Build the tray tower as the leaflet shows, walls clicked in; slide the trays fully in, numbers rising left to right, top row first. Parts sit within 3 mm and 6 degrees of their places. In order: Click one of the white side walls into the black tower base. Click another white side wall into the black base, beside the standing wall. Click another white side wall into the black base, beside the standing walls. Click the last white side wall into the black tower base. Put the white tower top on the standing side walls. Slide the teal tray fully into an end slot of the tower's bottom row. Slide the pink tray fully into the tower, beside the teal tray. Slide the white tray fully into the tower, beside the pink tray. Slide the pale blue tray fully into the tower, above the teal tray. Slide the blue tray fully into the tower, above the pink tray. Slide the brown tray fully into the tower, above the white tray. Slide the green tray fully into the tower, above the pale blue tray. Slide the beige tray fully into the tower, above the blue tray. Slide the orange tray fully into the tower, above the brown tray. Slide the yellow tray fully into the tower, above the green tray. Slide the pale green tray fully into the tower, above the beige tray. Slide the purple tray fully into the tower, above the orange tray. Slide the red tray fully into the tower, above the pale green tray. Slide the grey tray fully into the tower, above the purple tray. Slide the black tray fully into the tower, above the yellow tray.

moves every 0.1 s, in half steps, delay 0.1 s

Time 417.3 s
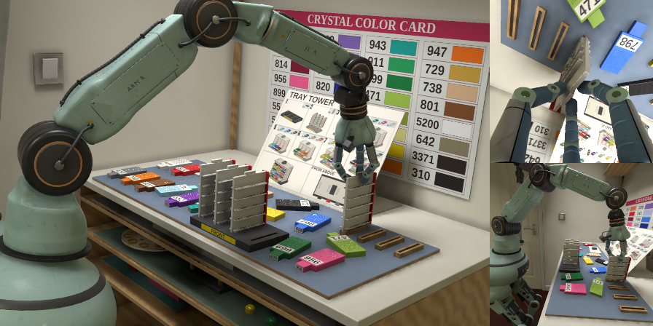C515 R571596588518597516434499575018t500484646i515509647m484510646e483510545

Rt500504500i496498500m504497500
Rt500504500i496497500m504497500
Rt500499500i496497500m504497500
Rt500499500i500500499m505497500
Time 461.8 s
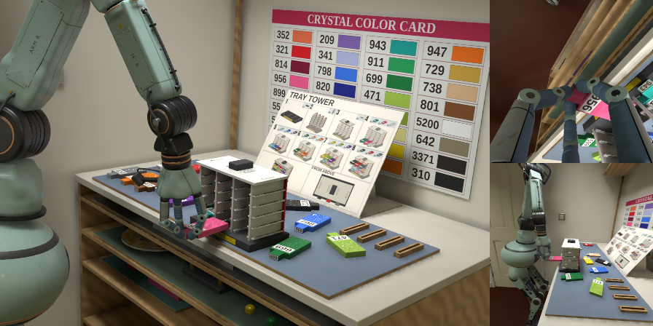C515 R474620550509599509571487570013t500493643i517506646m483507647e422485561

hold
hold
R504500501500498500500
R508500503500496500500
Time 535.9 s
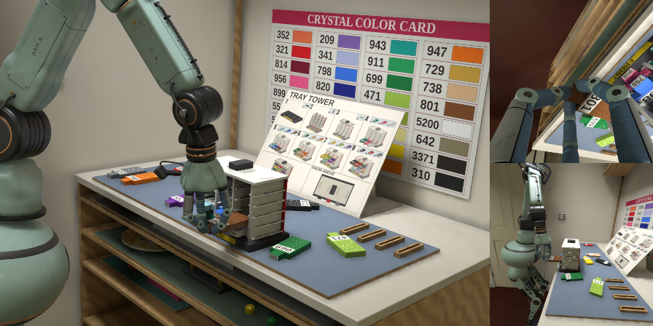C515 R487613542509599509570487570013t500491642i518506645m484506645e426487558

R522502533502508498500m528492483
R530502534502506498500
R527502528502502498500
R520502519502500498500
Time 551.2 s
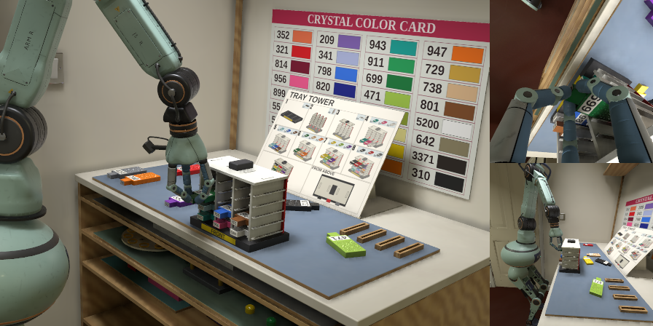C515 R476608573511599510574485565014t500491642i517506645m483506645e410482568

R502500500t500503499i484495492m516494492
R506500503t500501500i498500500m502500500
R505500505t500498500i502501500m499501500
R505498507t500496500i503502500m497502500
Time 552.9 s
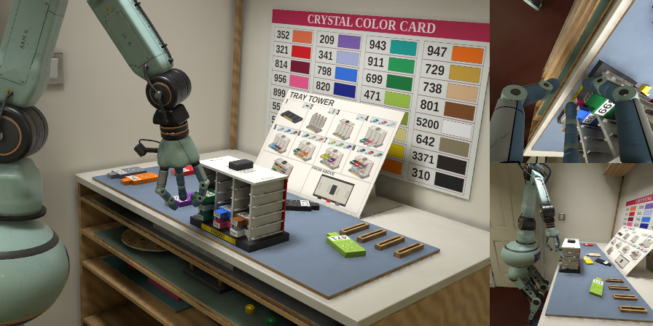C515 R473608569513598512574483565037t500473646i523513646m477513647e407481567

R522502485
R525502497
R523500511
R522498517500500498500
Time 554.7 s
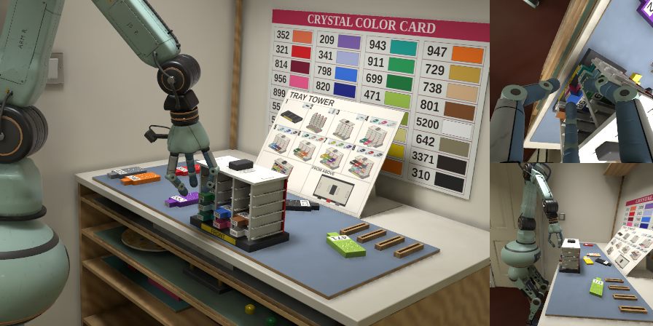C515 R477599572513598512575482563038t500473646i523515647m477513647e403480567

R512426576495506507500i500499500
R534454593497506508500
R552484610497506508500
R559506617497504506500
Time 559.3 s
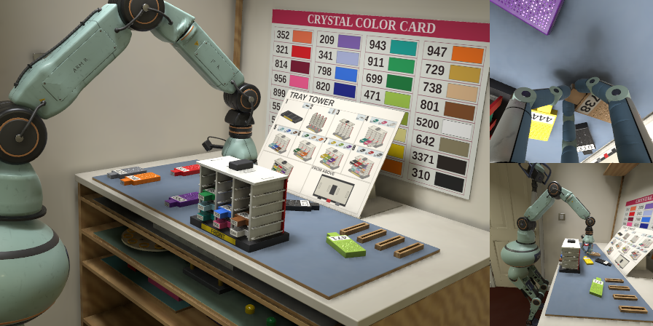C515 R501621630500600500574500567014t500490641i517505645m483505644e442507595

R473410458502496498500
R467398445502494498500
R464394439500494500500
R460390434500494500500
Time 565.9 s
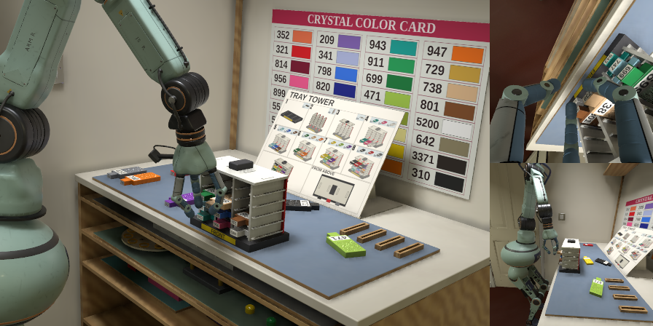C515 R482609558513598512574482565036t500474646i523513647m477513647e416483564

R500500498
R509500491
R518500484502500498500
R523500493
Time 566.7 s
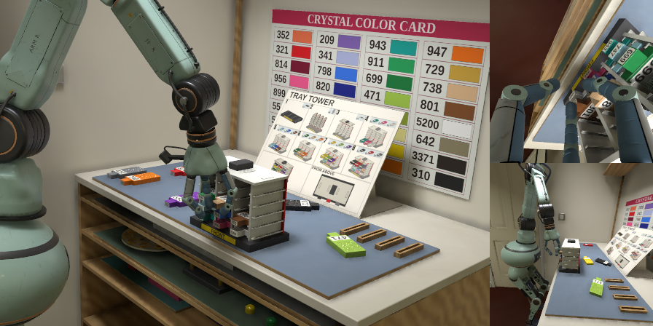C515 R489609558514598513574481565037t500473646i523513647m477513647e420485563

R509498507
R503498504
R502500502
hold
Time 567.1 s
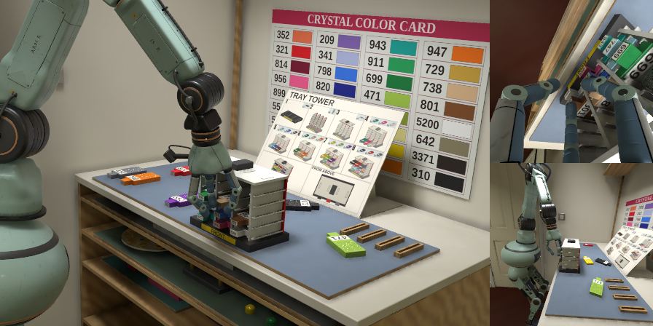C515 R490608560514598513574481565036t500473646i522511646m477513647e421485564

Ri501502500
R500500500i501503500
R492500499
R482498500500502500500i501503501
R464496515498502502500
R443496535497504504500i500499500
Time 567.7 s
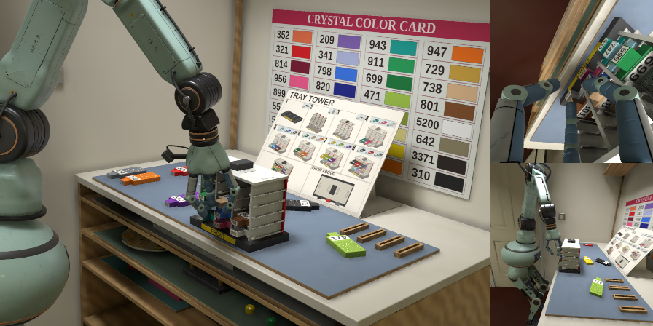C515 R489608560514598513574481565038t500473646i523514646m477513647e419485564

R425500563497506504500
R416502586497508506500
R414504601497512508500
R419506606499518508500
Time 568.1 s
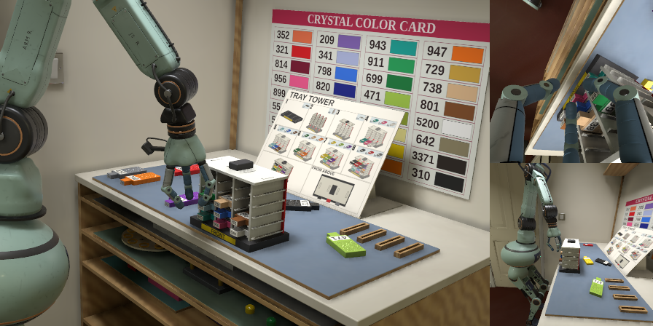C515 R473608572512599510577485562037t500473646i523513647m477513647e408481568

R425510611501526508500
R428510617501530508500
R429510622501532506500
R431512622503532506500
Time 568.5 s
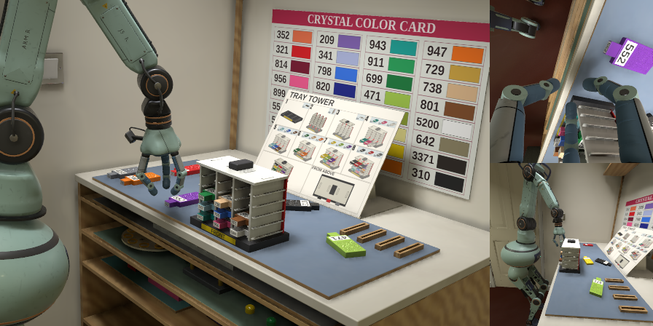C515 R457610596508599506588490547037t500473646i523513647m477513647e401480570

R431512620503528508500
R431512620501520508500
R431512620499500506500
R430510620497480506500
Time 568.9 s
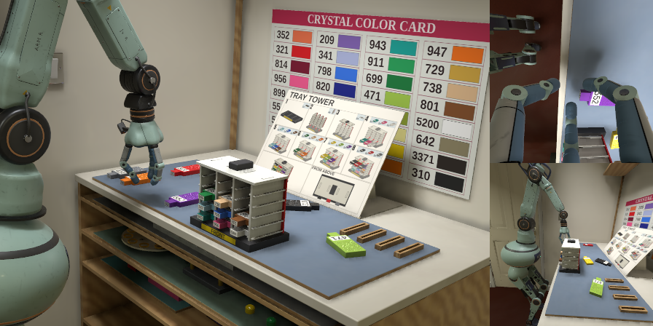C515 R442612622506600503596494529037t500473646i523513647m477513647e403482578

R430512618497460506500
R435514612497448506500
R448520588497452506500
R463524564499464504500
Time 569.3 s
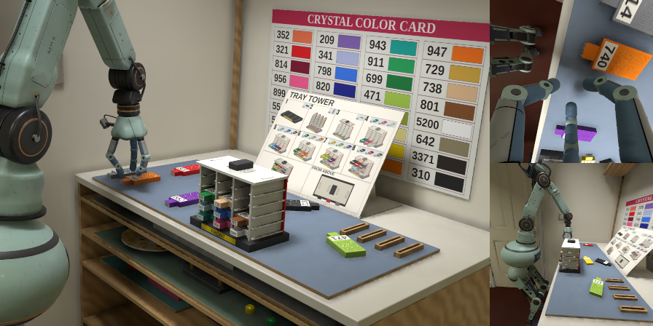C515 R427615647502600501585498552037t500473646i523513647m477513647e405487592

R481522538500478502500
R492518515
R497510504502498502500
hold
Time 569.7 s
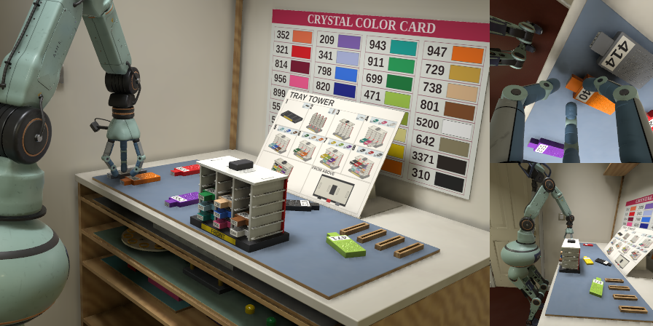C515 R422619656501600499575500567037t500473646i523513647m477513647e406491601

hold
hold
R498506498
R495514495
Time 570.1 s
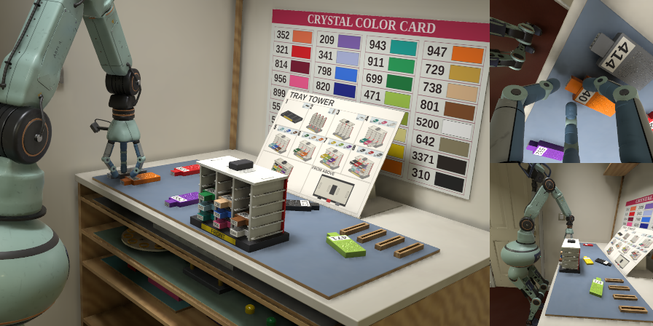C515 R422620656500600500575500567037t500473646i523513647m477513647e406491601

R495522495
R497526496
R498524498
R498516500500498500500
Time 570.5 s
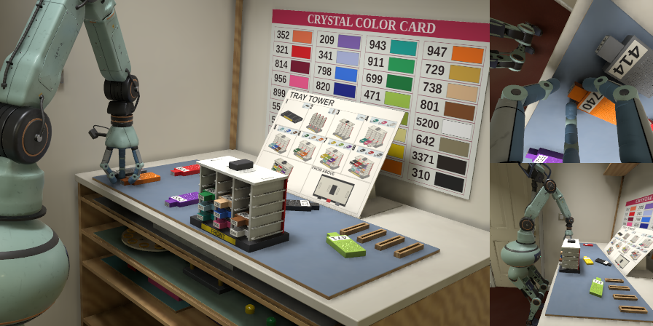C515 R421625655500600500575500567037t500473646i523513646m477513647e407492603

R500506500
hold
hold
R502502502t500505500i495498500m505498500
R506502503t500511500i490495500m510494500
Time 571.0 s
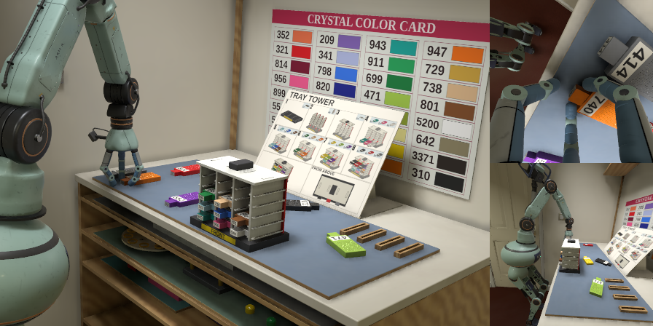C515 R421626655500600500574500567037t500473646i523513646m477513646e407493605

R505502505t500512500i490494500m511494500
R503502504t500504500i497499500m505499500
Rt500505496i490495494m513495493
Rt500511492i481490487m522490486
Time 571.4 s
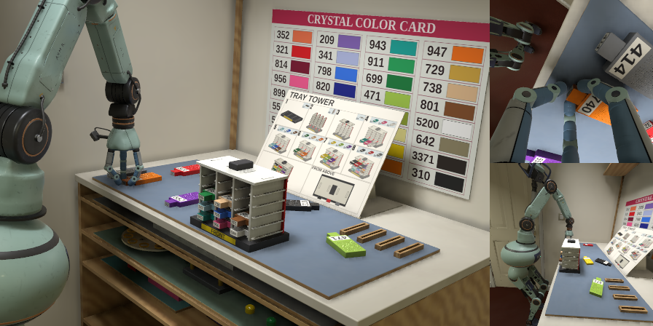C515 R422626656500600500574500567022t500483646i517509647m480508648e408493605

Rt500516490i475487482m527487482
Ri475490484m526490484
Rt500509495
Ri476491486
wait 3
Rm526492485
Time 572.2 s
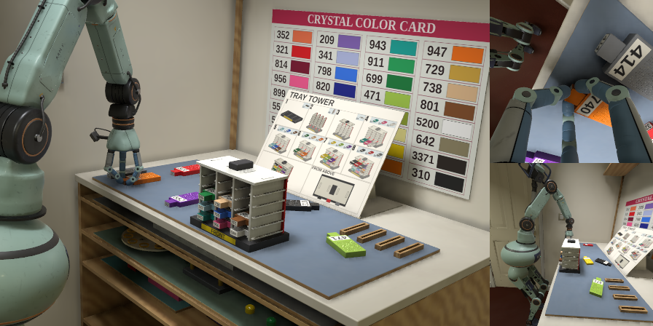C515 R422626656500600500574500567014t500490642i516505644m482504645e408493605

R500494500
R500486498
R503476490
R509470477
R522468453t500508496i475492485
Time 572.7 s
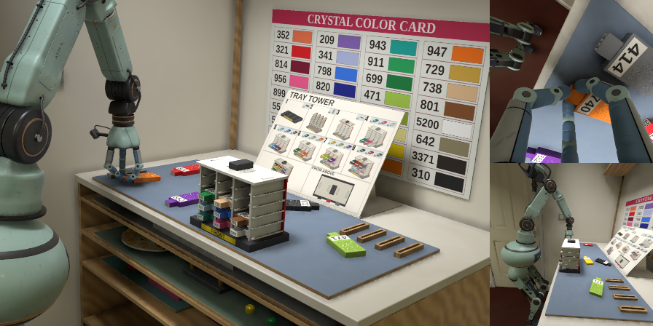C515 R422623655500600500574500567014t500490641i516505645m482505645e407492603

R534470428500500498500
R543476407
R549482392500500498500
R552484384500500498500
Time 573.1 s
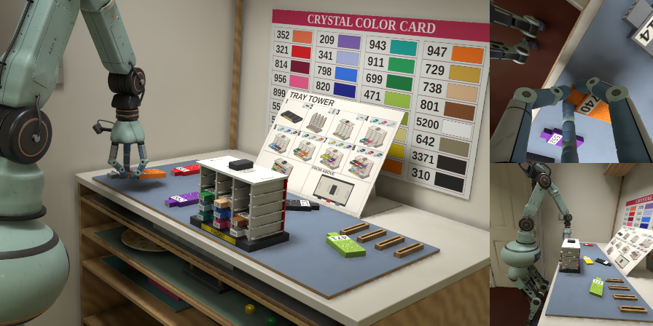C515 R429617640500600501574499567014t500491641i516505645m482505645e406486590

R552484382500500498500
R552482382
R552482382498496498500
R548478381499490496500
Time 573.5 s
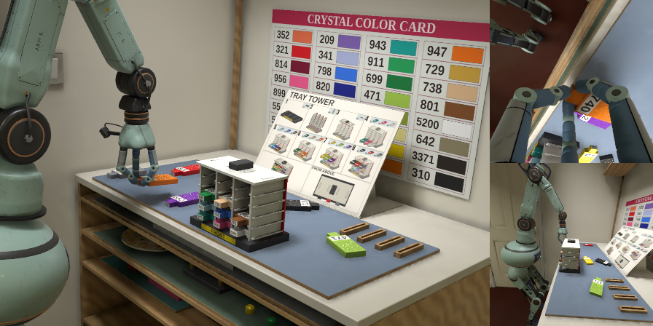C515 R440613615501600503574497567014t500491641i516505645m482505645e402481575

R546472381499484496500
R542466381499474496500
R538462382497466496500
R536458382497460496500
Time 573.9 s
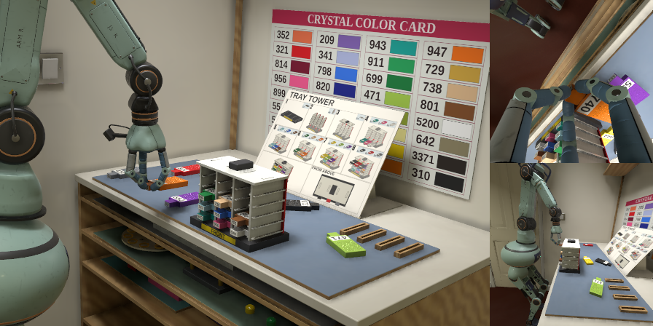C515 R449607589502600505565495576014t500491641i516505645m482505645e394479567

R536456382497460496500
R540460382497464496500
R545468389499474496500
R560484399498496498500i474492485m527493485
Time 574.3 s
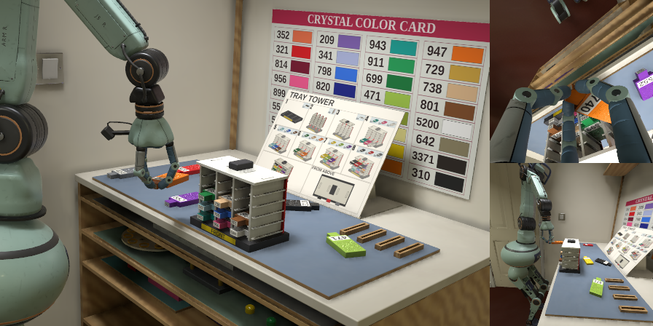C515 R457598564504600507540492591014t500491641i516505645m482505645e389478567

R573502409500518498500
R583520426502536500500
R584534443504548501500
R570540461502542500500
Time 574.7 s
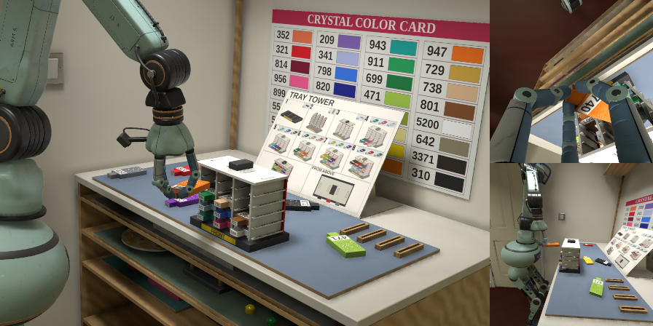C515 R471598545506599508549490587014t500491641i516505645m483505645e405480564

R547536478502528500500
R525528491500514498500
R508518497
R502508500
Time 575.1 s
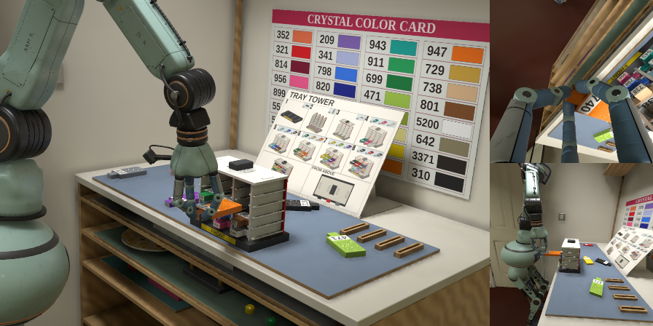C515 R482605539507599509567489573014t500491641i516505645m483505645e418484559

Ri474492484
hold
hold
R502502502500502500500i474493484
R505504505502502500500
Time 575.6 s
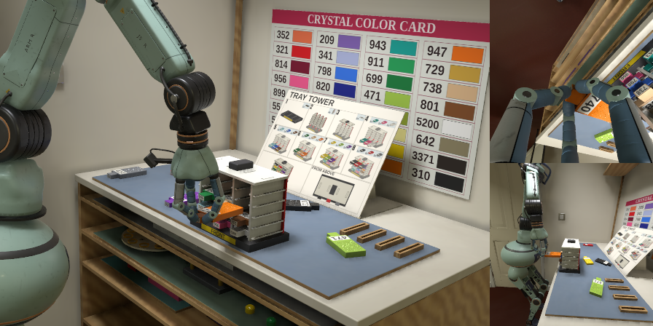C515 R483606539507599508567489573014t500491641i516505645m483505645e419484559

R507504505
R510504503t500506496
R512502502t500506497m528493484
R512500502
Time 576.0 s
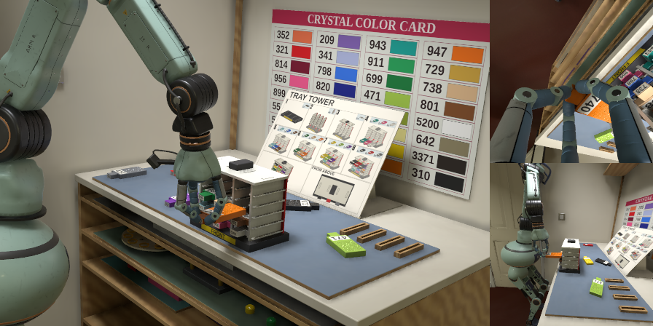C515 R484607540507599509568488573014t500491641i516506645m482505645e421485558

R510500501
R510500501500502498500i473493484
R508498503
R505498509500504500500
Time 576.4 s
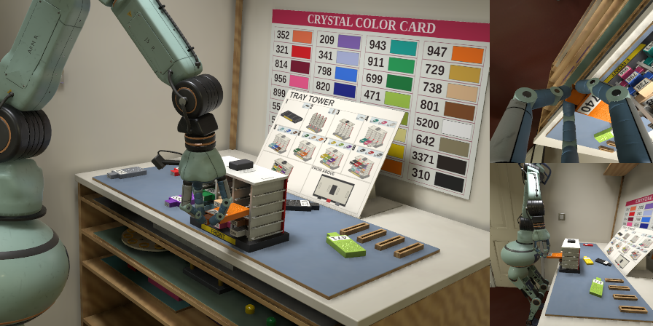C515 R486607540508599509568488572014t500491641i516506645m483505645e422486558

R501500508
R499500504
hold
hold
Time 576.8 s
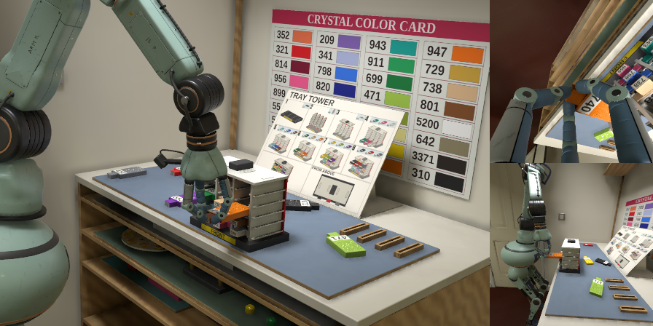C515 R487607541508599509569488571014t500491641i516506645m483506645e422486559

R503500506500504500500
R504500513500506500500
R509500521502508498500
R514500530502510498500
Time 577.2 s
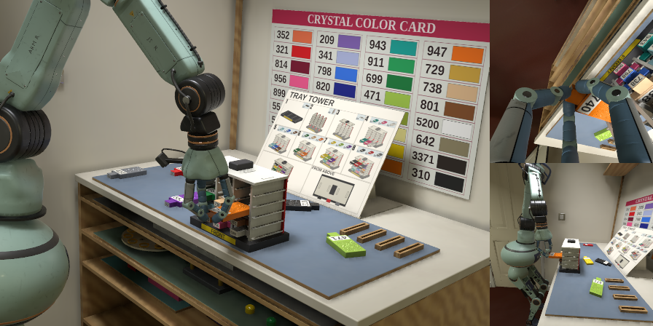C515 R488607543508599509571488569014t500491641i516506645m483506645e422486559

R524502533502508498500
R530504534503504496500
R527502528503502496500
R518502517
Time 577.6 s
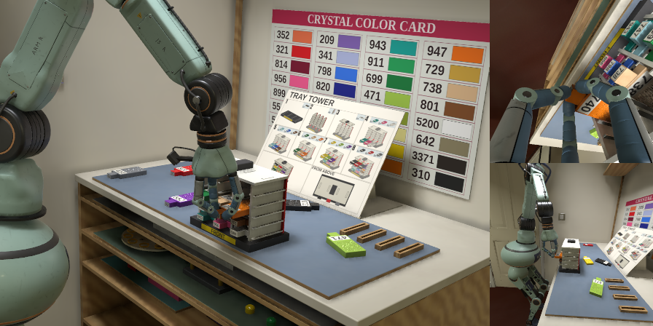C515 R493608550510599510575486565014t500491641i516506645m483506645e424486561

R509500507
R504500503
hold
hold
R502500502t500504498i478494488m522494488
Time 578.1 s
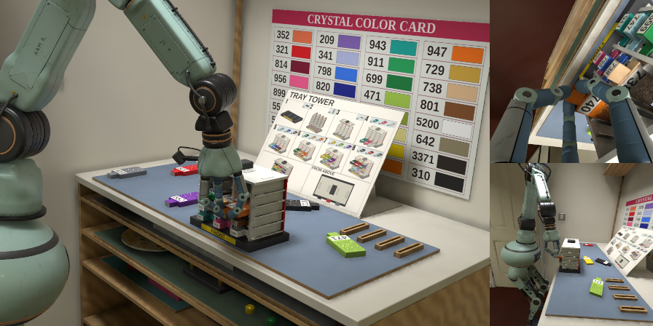C515 R495608552511599510575485565014t500491641i516506645m483506645e425487561

R505500505t500501499i492498497m508498497
R505500505t500499500i501500500m499500500
R505500505t500497500i502502500m498502500
R503498504t500495501i504502500m496503500
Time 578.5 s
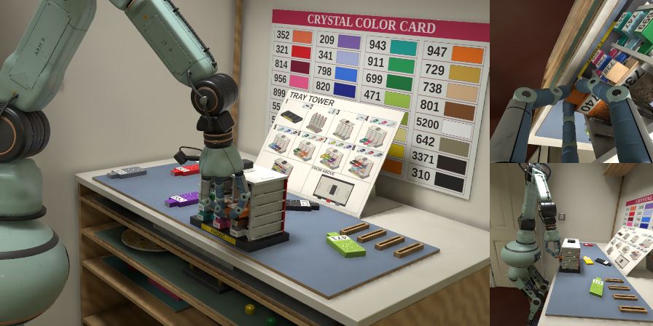C515 R496608553511599510575485565016t500490642i517506645m481506645e426487562

R502500500t500489503i505505500m496506500
R493502489t500489504i504506501m496506501
R485504478502500498500t500491503m499504501
R479502473503500496500t500494502
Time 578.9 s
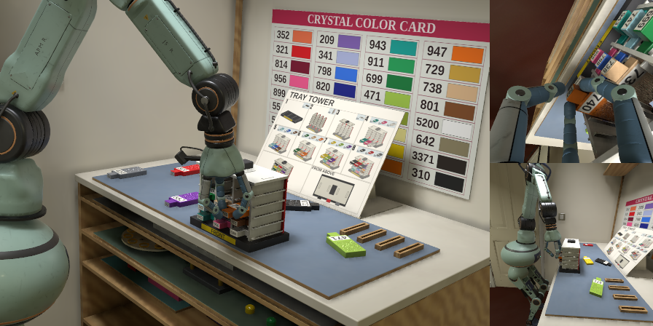C515 R496608552511599510575485565031t500480644i522510645m477511646e426487561

R479500475503500496500
R488500484
Rm500501500
hold
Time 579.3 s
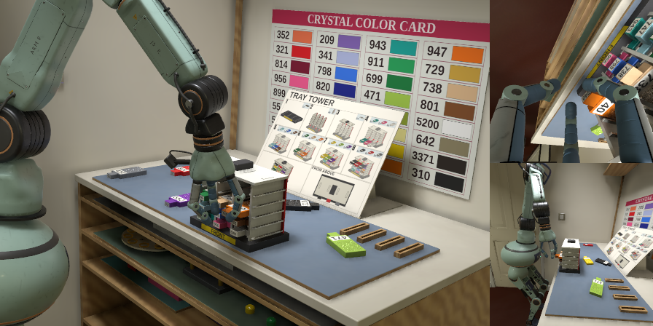C515 R492608547513598512574482565036t500474646i523513646m477513646e424486560

hold
R510500489
R519500482502500498500
R523500493
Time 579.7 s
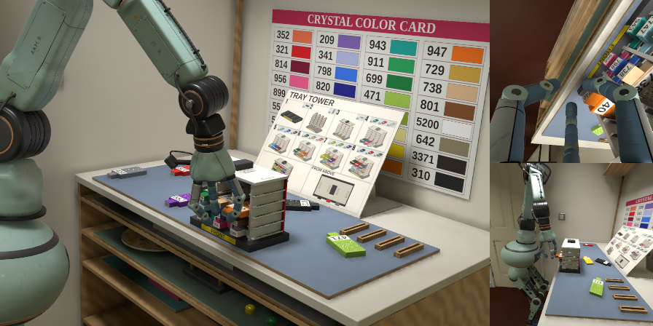C515 R493608546513598512574482565036t500474646i523513646m477513646e424487559

R525500507
R522500515
R520500517
R515500512
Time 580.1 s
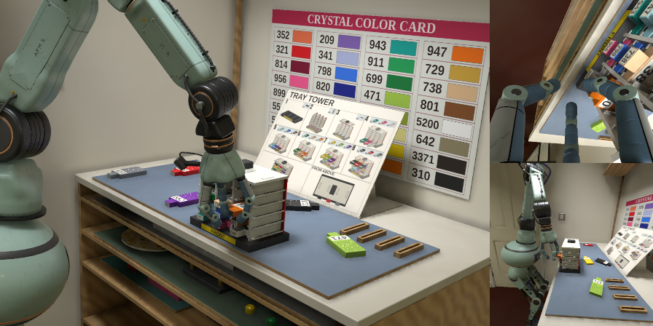C515 R498609547514598513574481565036t500474646i523513646m477513646e428488559

R509500507
R505500505
R502500502
Ri500502501
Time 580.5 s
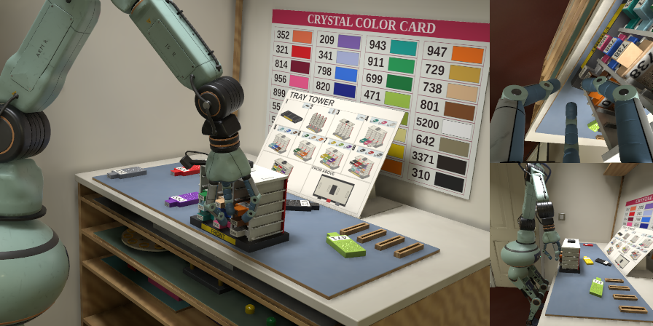C515 R500609549514598513574481565036t500474646i523511646m477513646e429489559

Ri500503501
R500500500
R496496497
R490488497i501504501
R486466502i501502500
R483444510498502502500i501500500
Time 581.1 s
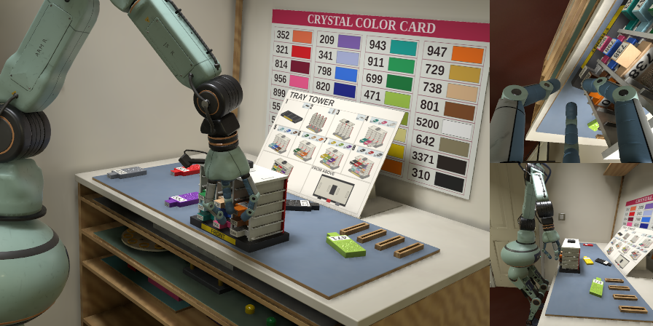C515 R499607548514598513574481564037t500474646i523514647m477513646e427488559

R483416524497504504500
R489400537497506506500i500499500
R495400550497512506500
R502414563499518508500
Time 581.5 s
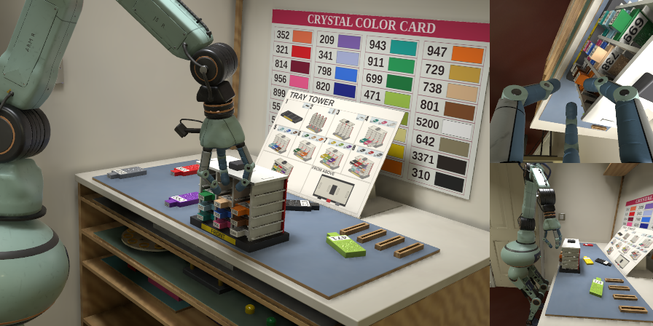C515 R496590553512599511576484563037t500474646i523514647m477513646e415483563

R511440582501530508500
R521470600501542508500
R529496613503552508500
R532514619503558508500
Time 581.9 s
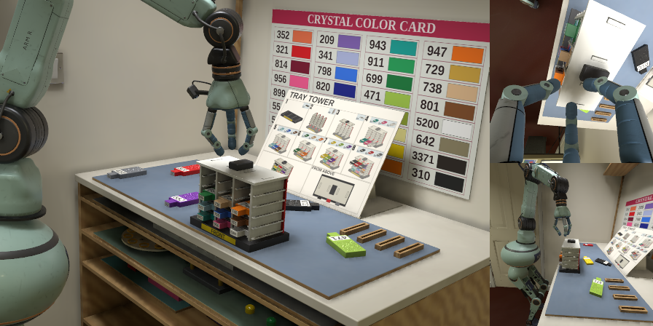C515 R498577570509599507589489544037t500474646i523514647m477513646e412482567

R536520624503562506500
R536522624503562506500
R531532615503560506500
R525546602503556504500
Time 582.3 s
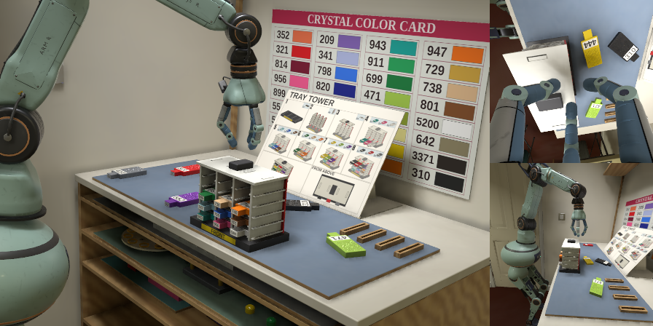C515 R506580596505600504600495501037t500474646i523514647m477513646e423487574

R514570579501552504500
R502592557501548504500
R495608538499544504500
R491614525499538504500
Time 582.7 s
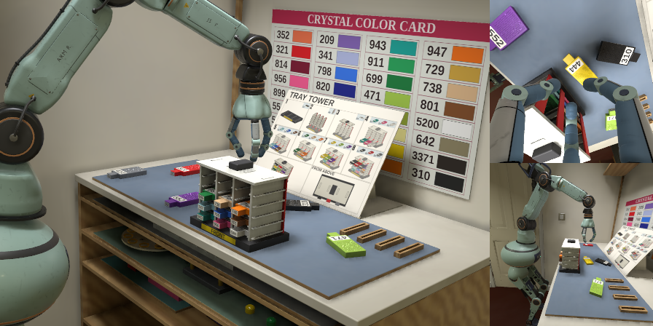C515 R509594614502600502593498462037t500474646i523514647m477513646e434495583

R490602515500530502500
R493582509500520502500
R495552505500510500500
R500530502500504500500
